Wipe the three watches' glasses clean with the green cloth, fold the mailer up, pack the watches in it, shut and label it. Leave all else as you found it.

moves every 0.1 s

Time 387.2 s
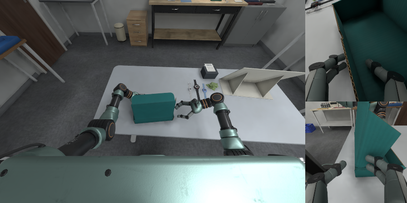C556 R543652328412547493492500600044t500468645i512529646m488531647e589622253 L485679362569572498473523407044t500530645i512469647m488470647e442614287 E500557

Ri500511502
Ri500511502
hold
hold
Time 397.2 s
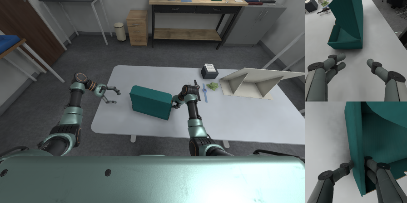C557 R538675352470595511411468534003t500488644i512508646m488509646e556624266 L436650356569573498473524407049t500534646i512467647m488468647e409612278 E500557

R507500503501517500500
R507500503500517501500
R507500503500517501500
R507500503500517500500
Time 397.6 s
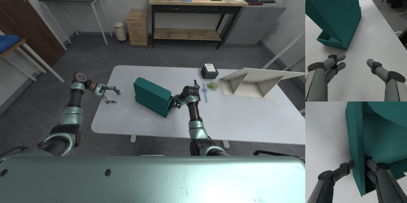C557 R542675354474595519424468556003t500488644i512508646m488509646e557625264 L436650356569573498473524407049t500534646i512467647m488468647e409612278 E500557

R506500503500516500500
R506500503500517500500
R506500503500517500500
R506500503501517500500
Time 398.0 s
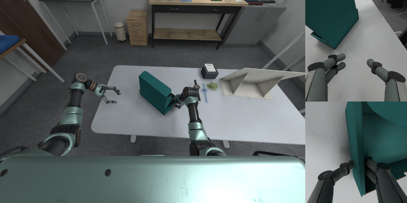C557 R544675356479595524437468571003t500488644i512508646m488509646e556626262 L436650356569573498473524407049t500534646i512467647m488468647e409612278 E500557

R506500503501516500500
R507500503500516500500
R507500504500517500500
R507500504500517500500
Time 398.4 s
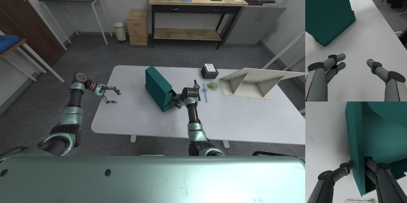C557 R546675358485595528454468583003t500488644i512508646m488509646e555626262 L436650356569573498473524407049t500534646i512467647m488468647e409612279 E500557

R506500503500517500500
R506500503501517500500
R506500503501517500500
R506500503500517500500
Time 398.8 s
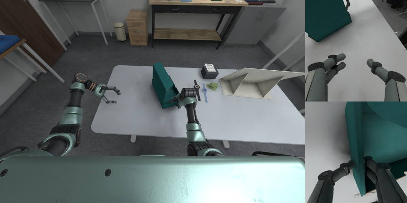C557 R549675359492595531476468591003t500488644i512508646m488509646e554626261 L436650356569573498473524407049t500534646i512467647m488468647e409612279 E500557

R507500504500517500500
R507500504500516500500
R507500503500516500500
R506500503501516500500t500523488i500481490m500480490
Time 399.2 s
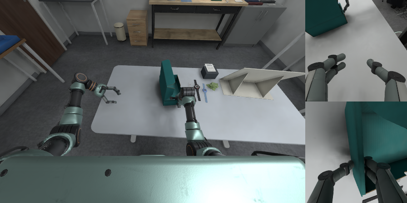C557 R552675361501595532500468595003t500488644i512508646m488509646e552626263 L436650356569573498473524407049t500534646i512467647m488468647e409612278 E500557

R504500502501511500500t500508497i500493497m500493497
Rt500499500i500501500m500501500
Rt500498500i500502500m500502500
Rt500497500i500503500m500503500
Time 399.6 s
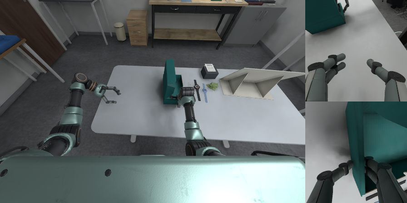C557 R553675362503595532507467594008t500486645i512511647m488512647e552625263 L436650356569573498473524407049t500534646i512467647m488468647e409612279 E500557

Rt500496500i500503500m500503500
Rt500487500i500514499m500513499
Rt500489501i500512500m500511500
Rt500494501
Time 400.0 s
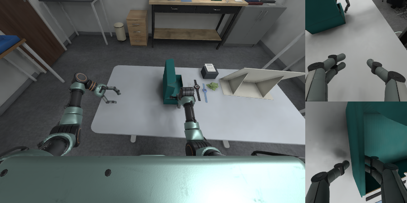C557 R552676361503595532507468594030t500475645i512522646m488522646e552625263 L436650356569573498473524407049t500534646i512467647m488468647e409612278 E500557

hold
Ri500501500
hold
hold
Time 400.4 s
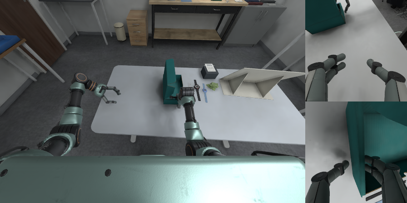C557 R552676361503595532506467594032t500475646i512524646m488524647e552625263 L436650356569573498473524407049t500534646i512467647m488468647e409612278 E500557

hold
hold
hold
hold
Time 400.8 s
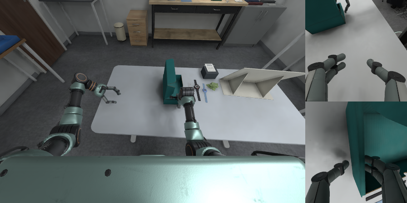C557 R552676362503595532506467594032t500475646i512524646m488524647e552625263 L436650356569573498473524407049t500534646i512467647m488468647e409612278 E500557

hold
R501499499 L501497497
R502499499
hold
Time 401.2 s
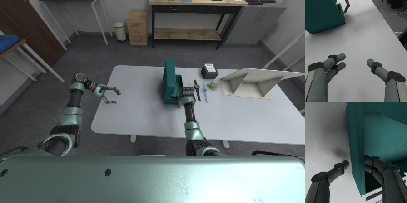C557 R553676362503595532506467594032t500475646i512524646m488524647e552625263 L436649356569573498473524407049t500534646i512467647m488468647e408612278 E500557

hold
R500497499
R500486499
R501474499
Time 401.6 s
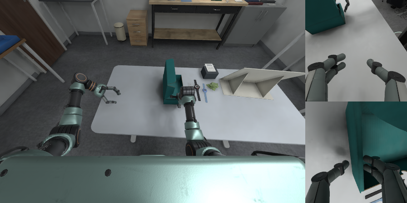C557 R553674361503595532506468594032t500475646i512524646m488524647e552625263 L436649356569573498473524407049t500534646i512467647m488468647e408612278 E500557

R502467501
R505466503
R511463509
R517465514
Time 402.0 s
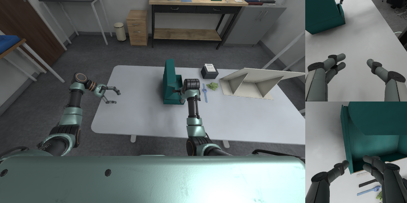C557 R555660363503595533506467594032t500475646i512524646m488524647e553624267 L436649356569573498473524407049t500534646i512467647m488468647e408612278 E500557

R514476511
hold
R501498499
L500498498
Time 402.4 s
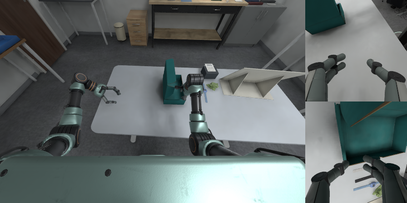C557 R558654366503595532506468594032t500475646i512524646m488524647e556623271 L436649356569573498473524407049t500534646i512467647m488468647e408612278 E500557

hold
hold
Rt500497501i500502501m500503501
Rt500486504i500514504m500515504
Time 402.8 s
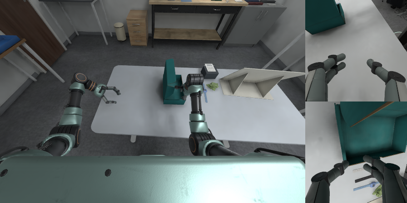C557 R558654366503595532506468594033t500474646i512524647m488524647e556622271 L436649356569573498473524407049t500534646i512467647m488468647e408612278 E500557

Rt500470504i500531504m500532504
Rt500458500i500542500m500538500
Rt500467497i500533497m500535496
Ri500521495
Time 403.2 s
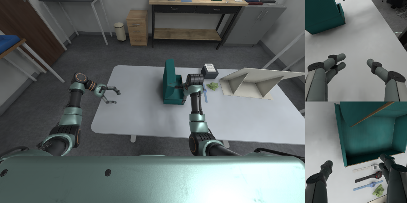C557 R558654366503595532506467594112t500434649i512564650m488563650e556622271 L436649356569573498473524407049t500534646i512467647m488468647e408612278 E500557

Rt500491497
hold
hold
R501497499i500501500 L501497499
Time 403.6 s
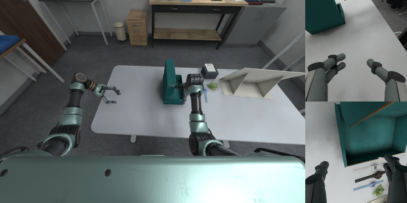C557 R558654366503595532506467594126t500425646i512573646m488573647e556622271 L436649356569573498473524407049t500534646i512467647m488468647e408612278 E500557

R501491499e501491502 L501491499e501491502
R501482499e501482502 L500482499e501482502
R500475499e500476502 L500474499e500476502
R500471498e500476503 L501471498e500476502
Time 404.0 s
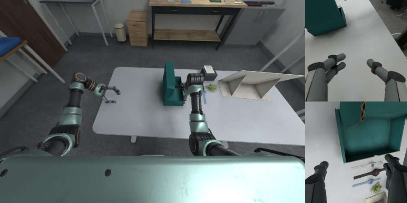C557 R558653366503595532506467594126t500425646i512574646m488573647e556624271 L436648356569573498473524407049t500534646i512467647m488468647e408613278 E500557

R500473499e500476503 L501472499e500477502
R501477499e501477502 L500476499e501477502
R501479499e501477501 L500478499e501477502
R501480499e501477501 L501480499e502478501
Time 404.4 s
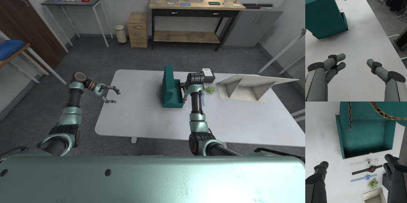C557 R558653366503595532506467594126t500425646i512574646m488574647e556623271 L436648356569573498473524407049t500534646i512467647m488468647e408613278 E500557

R500485499e501479500 L501485499e502480502
hold
hold
hold
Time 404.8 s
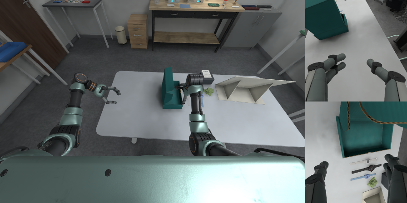C557 R558655366503595532506468594126t500425646i512574646m488574647e556622271 L436650356569573498473524407049t500534646i512467647m488468647e408612278 E500557

hold
hold
R514504495498493499500t500506500i500494500m500495500
R527510491496485498500t500512500i500488500m500488500
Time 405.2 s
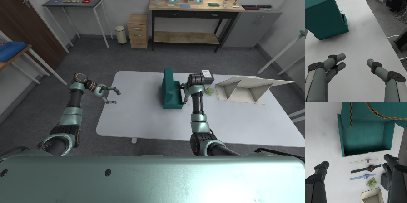C557 R562656365502595531500469595124t500429646i512570647m488570647e558623271 L436649356569573498473524407049t500534646i512467647m488468647e409612278 E500557

R536515490495481498500t500511500i500488500
R536515490495481498500t500509499i500489499m500490499
R535515490495481497500t500507499i500489499m500490499 L501498499
R533514490496482497500t500506500i500488500m500490500
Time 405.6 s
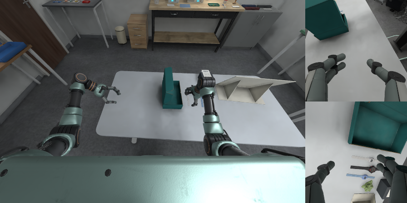C557 R575662361498597524473477594096t500441645i512554646m488555647e572622269 L436649356569573498473524407049t500534646i512467647m488468647e408612278 E500557

R533514490496482497500t500506500i500487500m500489500
R532514490496482498500t500507500i500487495m500488498
R533515490495482498500t500508500i500488490m500489494
R534515490495481497500t500508500i500487485m500487487
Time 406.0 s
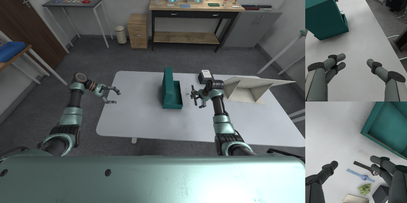C557 R586668358496598518453482586075t500448646i512539642m488542644e583620268 L436649356569573498473524407049t500534646i512467647m488468647e408612278 E500557

R534514490495481497500t500509497i500489489m500488486
R533514490496482497500t500509493i500490494m500489490
R532514490496482497500t500509490i500497498m500491496
R532514490496482497500t500513487i500495500m500498499
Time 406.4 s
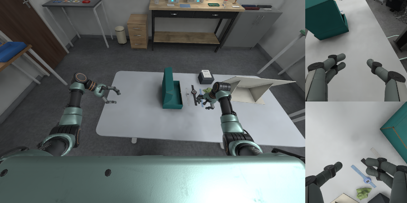C557 R602675353496600509429491569048t500462637i512527631m488527631e591616269 L436649356569573498473524407049t500534646i512467647m488468647e408612278 E500557

R533514490495481497500t500511490i500497500m500496500
R532514490495482497500t500508494
R532514490495482497500t500505499
R530513491496483497500t500495504i500498499m500498499
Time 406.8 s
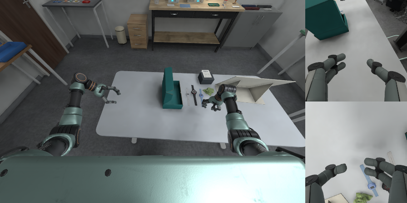C557 R615681349498600501413498549035t500472630i512524631m488524631e595613271 L436649356569573498473524407049t500534646i512467647m488468647e408612278 E500557

R519508494498489498500t500503500i500499500m500499500
R507502497499495499500
hold
hold
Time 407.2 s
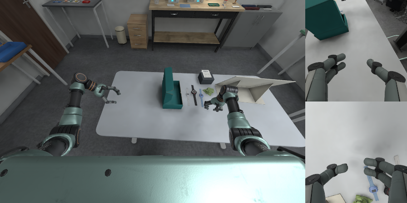C557 R618683348500600499410500543032t500475629i512524631m488524631e596611273 L436649356569573498473524407049t500534646i512467647m488468647e408612278 E500557

hold
R500499499
B501498504
B506492517
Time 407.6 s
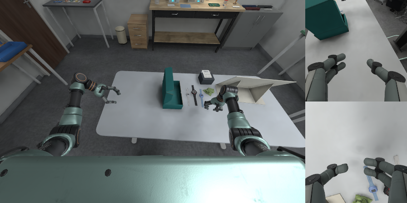C557 R619683348500600499410500543031t500475629i512524631m488524631e596611272 L436649356569573498473524407049t500534646i512467647m488468647e408612278 E500557

B512484534
B518476551
B522471562
B525468569
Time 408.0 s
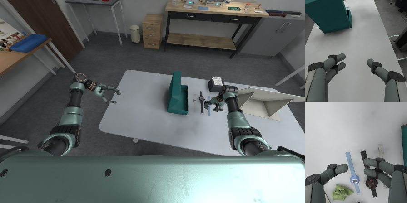C557 R619683348500600499410500543031t500475629i512524631m488524631e596611274 L436649356569573498473524407049t500534646i512467647m488468647e409612279 E500557

B526468570
B523471564
B518477552
B512483537
